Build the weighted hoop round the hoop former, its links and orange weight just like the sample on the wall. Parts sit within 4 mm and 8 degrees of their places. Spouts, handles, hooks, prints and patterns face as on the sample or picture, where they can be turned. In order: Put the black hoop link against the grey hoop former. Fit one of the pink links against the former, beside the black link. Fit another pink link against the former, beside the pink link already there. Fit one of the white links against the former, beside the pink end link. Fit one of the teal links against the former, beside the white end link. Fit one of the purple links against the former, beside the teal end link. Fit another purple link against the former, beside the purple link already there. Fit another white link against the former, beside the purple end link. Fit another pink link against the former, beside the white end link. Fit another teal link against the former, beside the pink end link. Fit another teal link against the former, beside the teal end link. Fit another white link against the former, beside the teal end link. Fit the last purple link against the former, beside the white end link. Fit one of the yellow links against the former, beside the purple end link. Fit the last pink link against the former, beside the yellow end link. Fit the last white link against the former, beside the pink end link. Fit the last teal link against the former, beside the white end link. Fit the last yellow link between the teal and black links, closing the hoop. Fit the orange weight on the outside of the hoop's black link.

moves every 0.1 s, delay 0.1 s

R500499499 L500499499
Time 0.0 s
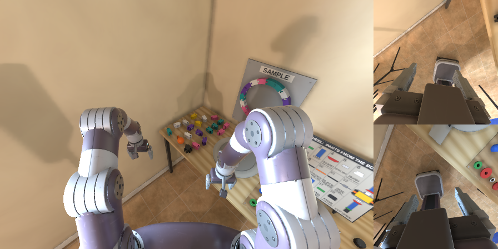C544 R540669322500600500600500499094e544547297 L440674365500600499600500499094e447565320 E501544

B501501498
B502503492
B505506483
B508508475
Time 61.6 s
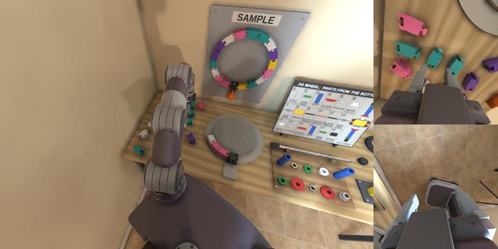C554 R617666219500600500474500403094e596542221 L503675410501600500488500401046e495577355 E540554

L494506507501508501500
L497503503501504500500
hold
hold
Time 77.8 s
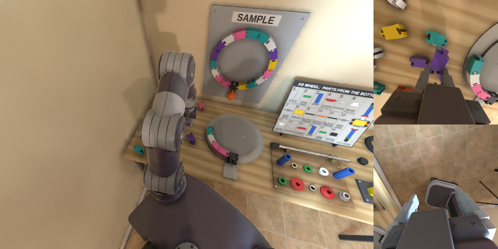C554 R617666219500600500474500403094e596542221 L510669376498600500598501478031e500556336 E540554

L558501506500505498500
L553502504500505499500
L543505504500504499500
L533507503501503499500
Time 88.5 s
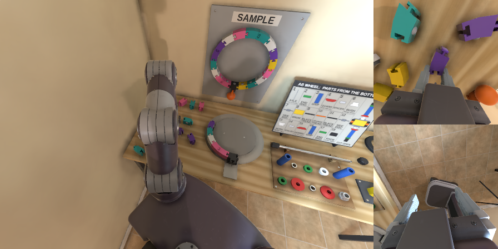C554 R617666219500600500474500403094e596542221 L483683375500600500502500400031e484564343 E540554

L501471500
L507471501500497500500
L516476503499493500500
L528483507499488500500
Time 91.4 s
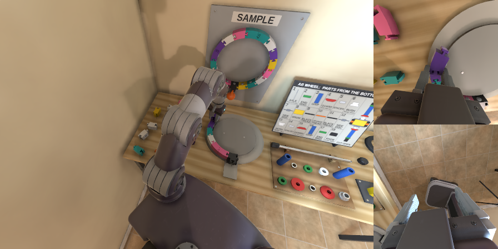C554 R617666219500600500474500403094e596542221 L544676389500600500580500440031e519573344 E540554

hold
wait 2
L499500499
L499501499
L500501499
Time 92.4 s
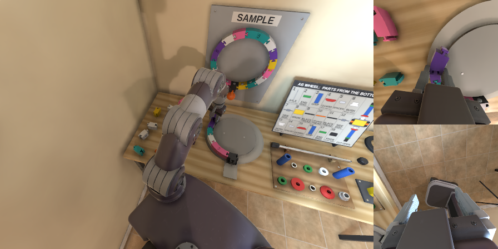C554 R617666219500600500474500403094e596542221 L545677390499600500579501439031e519574345 E540554

L499513499
L499511499
hold
L499506499
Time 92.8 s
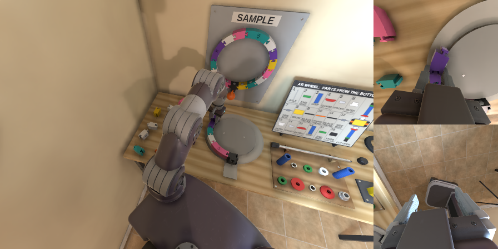C554 R617666219500600500474500403094e596542221 L545679390500600500579500439031e520575346 E540554

L499506499
L499500500
hold
hold
hold
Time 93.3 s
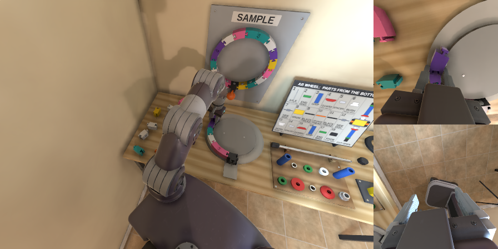C554 R617666219500600500474500403094e596542221 L545679389500600500579500439031e519575345 E540554

L499499499
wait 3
L499499500500500500515
hold
hold
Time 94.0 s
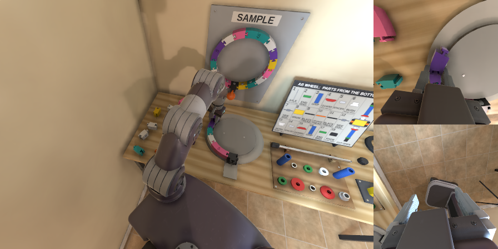C554 R617666219500600500474500403094e596542221 L544679389500600500579500439046e519575345 E540554

hold
L500499499
L500491499
L499480499
L506481495
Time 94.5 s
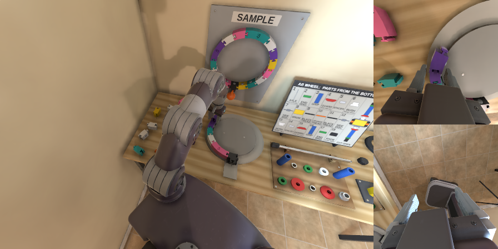C554 R617666219500600500474500403094e596542221 L544675389500600500579500439046e519572344 E540554

L518493488
L519504488
L510509494
L502510498
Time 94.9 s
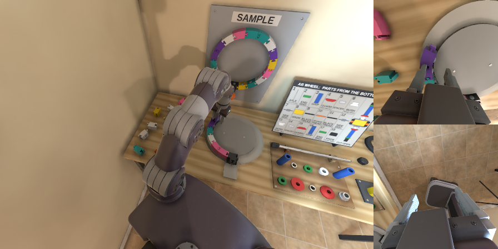C554 R617666219500600500474500403094e595542221 L550675386500600500579500439046e522573342 E540554

L498511500
L498513499
L498517499
L498517499
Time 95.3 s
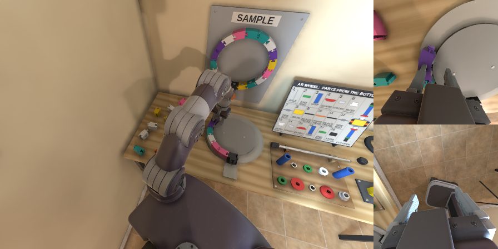C554 R617666220500600501474501403094e596542222 L551678386500600501579501439046e523574343 E540554

L498514499
L498512499
L498510499
L498510499
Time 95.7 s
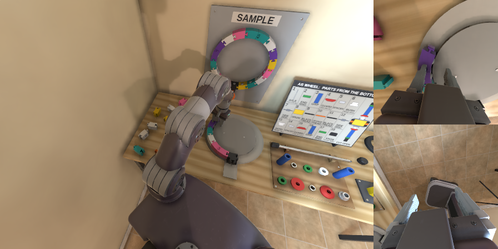C554 R617666220500600501474501403094e596542222 L551681386499600501579501439046e524577344 E540554

hold
L498505499
L498497499
L491488499
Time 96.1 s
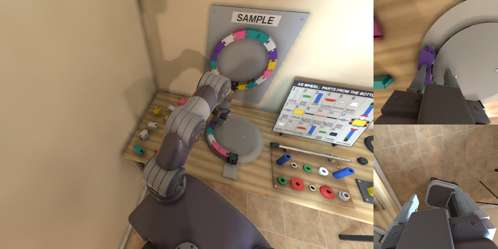C554 R617666219500600500474500403094e596542221 L550681386499600501579501439046e523576343 E540554

L480479499499501499500
L468476496500503499500
L458476496500503500500
L461482497500502500500
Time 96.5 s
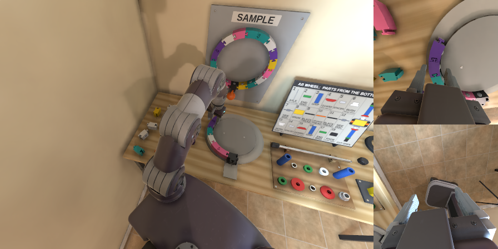C554 R617666219500600500474500403094e596542221 L539672385500600501577500437046e515566341 E540554

L473489498499502501500
L486495499
L494498499
L498499499500500500500
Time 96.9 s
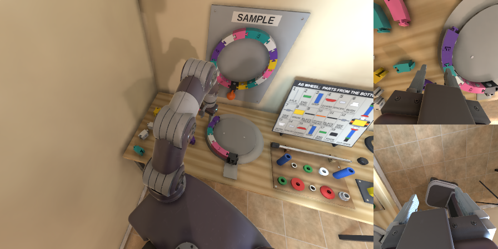C554 R617666219500600500474500403094e596542221 L531669384500600500576500435046e511563340 E540554

hold
hold
B505500500
B517499500
B533499501
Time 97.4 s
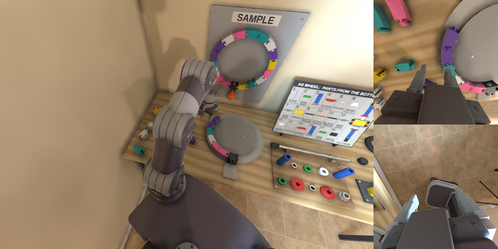C554 R617665220500600501474501403094e598542223 L532669385500600500576500435046e513563342 E540554

B546499502
B553498502
B553498501
B546498501
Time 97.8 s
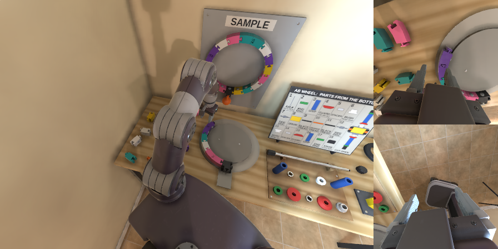C554 R617666219500600500474500403094e597542222 L531669384500600500576500435046e513563342 E540554

B534499501
B518499501
L497498497
hold
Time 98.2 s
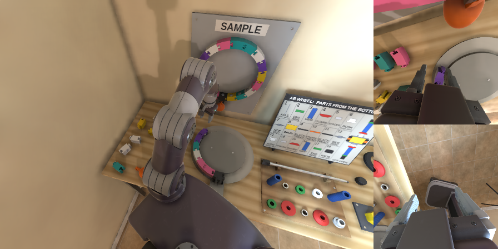C554 R616666218500600500474500403094e594542219 L530669383500600499576500435046e509562338 E540554

hold
hold
hold
hold
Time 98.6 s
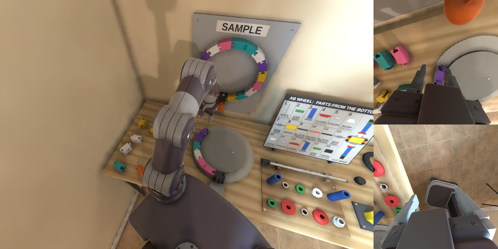C554 R617666219500600500474500403094e596542221 L531669384500600500576500435046e511563340 E540554

hold
L498499498
L492500497
L484500494500499500500
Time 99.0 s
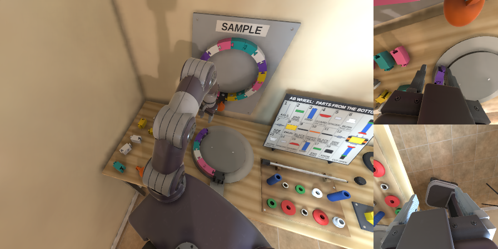C554 R617666219500600500474500403094e596542221 L531669384500600500576500435046e511563340 E540554

L472501490
L462501486501498500500
L451502481
L444502478500497500500
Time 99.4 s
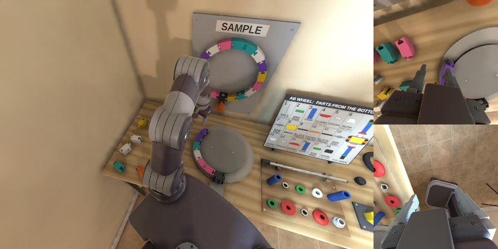C554 R617666219500600500474500403094e596542221 L518670379500600500578500437046e502558337 E540554

L440502477
L439503477500497501500
L440503477500497501500
L440503477500497501500
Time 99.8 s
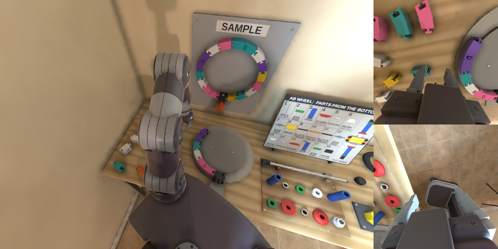C554 R617666219500600500474500403094e596542221 L493672369501600501580499440046e488554334 E540554

L439502477499497501500
L439503476499497502500
L440503476500498502500
L440503477500498501500
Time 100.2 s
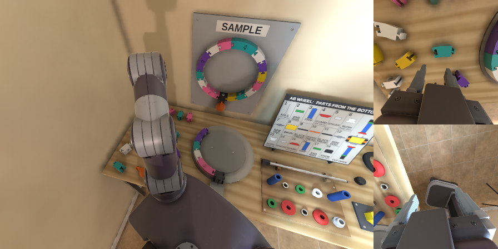C554 R617666219500600500474500403094e596542221 L468673360501600500582499443046e473553330 E540554

L440503477499497501500
L439503476499497502500
L439503476500497502500
L440503477500497501500
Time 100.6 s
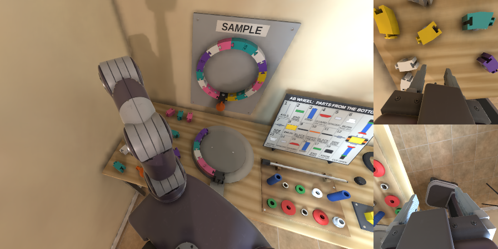C554 R617666219500600500474500403094e596542221 L446674351501600500584499446046e461554326 E540554

L443503478
L448503480499498502500
L457503483499498502500
L467502487
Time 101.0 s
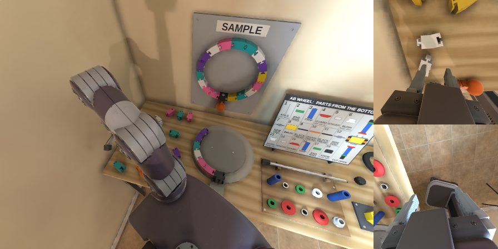C554 R617665219500600500474500403094e597542221 L421676341501600501586499450046e445559319 E540554

L477501492500499501500
L486501495
hold
L498499499
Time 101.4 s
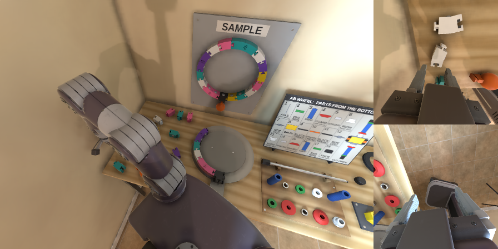C554 R617665219500600500474500403094e596542221 L412677338501600501587499451046e441560317 E540554

L500499500
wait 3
L501499500
hold
hold
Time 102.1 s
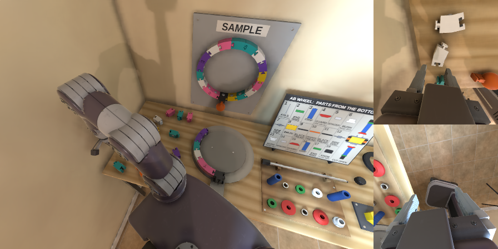C554 R617665219500600500474500403094e596542221 L412677338500600500587500451046e441560317 E540554

L503504501
L504509502499499501500
L504514502
L503516501
L501514500
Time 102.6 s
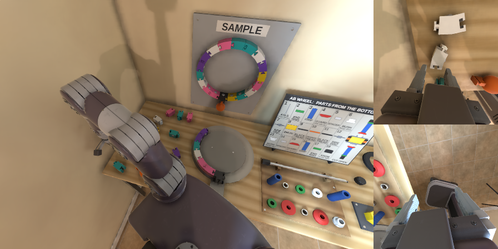C554 R617665219500600500474500403094e596542221 L413681339500600499587500451046e440564320 E540554

L500510500
L501505500
hold
hold
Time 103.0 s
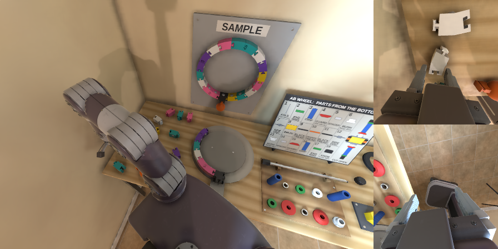C554 R617665219500600500474500403094e596542221 L414685339500600500587500451046e439566321 E540554

hold
L500500499500500500460
L500500499500500500460
L500499500500500500468
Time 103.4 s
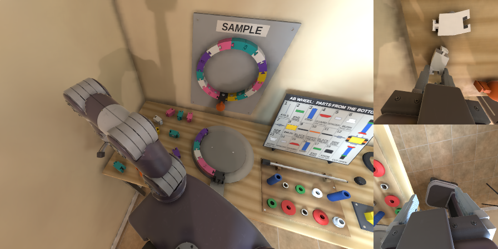C554 R617665219500600500474500403094e596542221 L413685339500600500587500451032e439566320 E540554

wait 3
L501498500
L501491500
L500482500
L501475500
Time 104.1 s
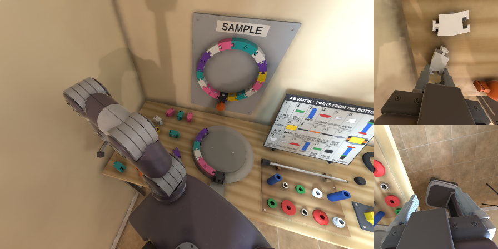C554 R617665219500600500474500403094e597542221 L414683339499600500587500451031e440564319 E540554

L504471501
L513473503500502499500
L523479506500503499500
L536486511500504499500
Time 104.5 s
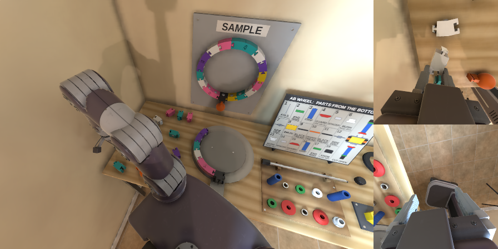C554 R617665219500600500474500403094e596542221 L417672340500600500586500450031e447555317 E540554

L548492515500506499500
L558496517500507500500
L563499519501507499500
L566500519501508499500
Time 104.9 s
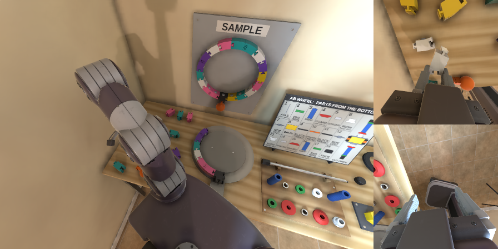C554 R617665219500600500474500403094e596542221 L438669346499600499582501443031e461551321 E540554

L566500519500508499500
L566500519500508498500
L567500519501508498500
L567500519501508498500
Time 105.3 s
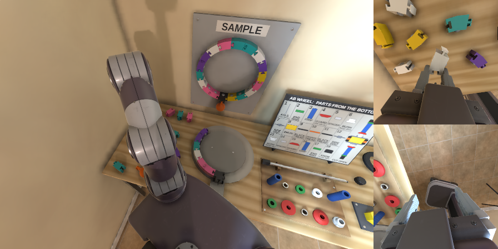C554 R617666219500600500474500403094e596542221 L461669353498600499576501435031e472550325 E540554

L567500519500508498500
L567500519500508498500
L566500519500508498500
L566500519500507498500
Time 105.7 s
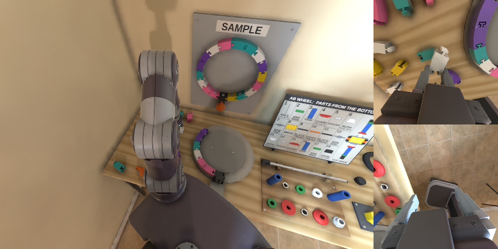C554 R617666219500600500474500403094e596542221 L489669361498600500568501427031e488551329 E540554

L566500519500507498500
L562501518501507498500
L557503516501507499500
L547505513500506499500
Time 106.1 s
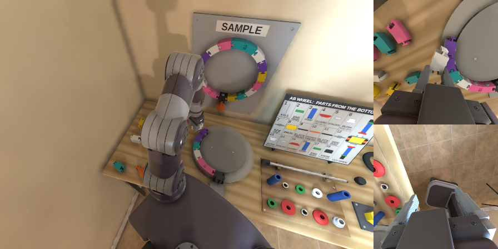C554 R617666219500600500474500403094e596542221 L519669370499600500559501419031e506556334 E540554

L536507510500505498500
L524508506
L514507504501501499500
L507504502
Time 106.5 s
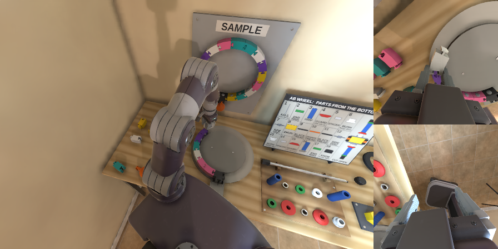C554 R617666219500600500474500403094e596542221 L532672374500600500554500416031e513561336 E540554

L502501501500501500500
hold
hold
hold
